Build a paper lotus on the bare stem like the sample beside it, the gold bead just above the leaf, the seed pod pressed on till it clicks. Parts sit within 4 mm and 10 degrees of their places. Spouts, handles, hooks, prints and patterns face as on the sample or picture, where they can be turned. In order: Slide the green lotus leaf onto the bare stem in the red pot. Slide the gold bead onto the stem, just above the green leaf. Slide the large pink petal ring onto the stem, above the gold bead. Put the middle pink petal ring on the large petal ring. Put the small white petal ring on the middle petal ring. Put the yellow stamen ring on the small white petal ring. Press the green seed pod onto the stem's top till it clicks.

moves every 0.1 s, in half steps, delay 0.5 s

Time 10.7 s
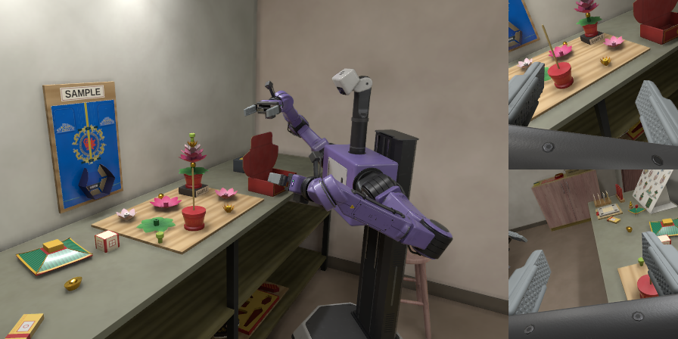C516 R501553631447513416416505554094e557583747 L523591531455515588586535538094e623620495

hold
B500500503
B500500512
B500500524
B500500537
L502500496 B500500547
R500500497 L503500498 B500500557
R500500497 B500500565
B500500572
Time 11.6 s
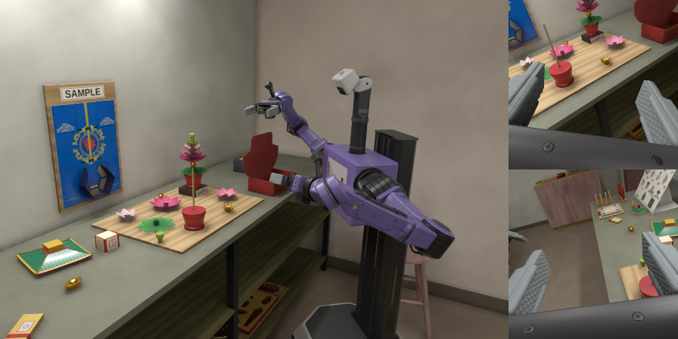C516 R501553629449513415415505552094e556583747 L525591529453515587585535540094e624620495

L502500499 B500500577
R502500499 L502500499 B500500580
B500500581
B500500581
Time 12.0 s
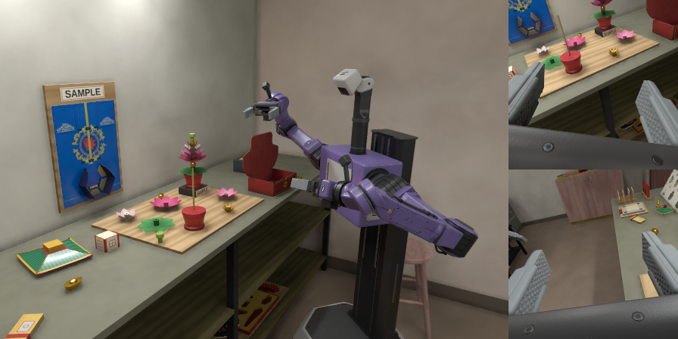C516 R502553612461513409408505540094e541583738 L541591517441515579578535551094e641620497

B500500579
B500500575
B500500568
B500500560
